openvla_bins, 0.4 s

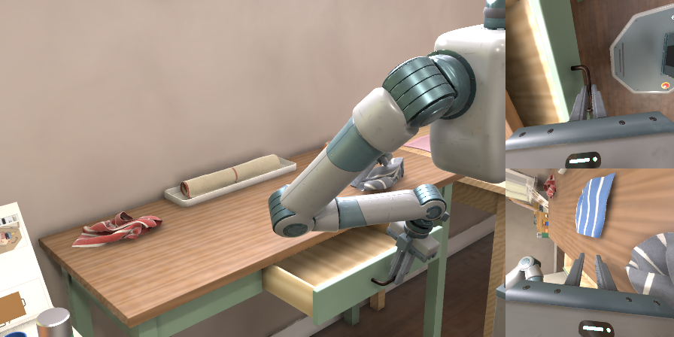R 317 37 1896, -61 74 -29, 47 63 62, 26. L 383 290 1604, -17 80 57, 62 54 -58, 11. Base. Camera 1622, -4 -94 -34

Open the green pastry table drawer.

128 128 128 128 128 128 53 133 130 122 126 129 126 1 128 128 128
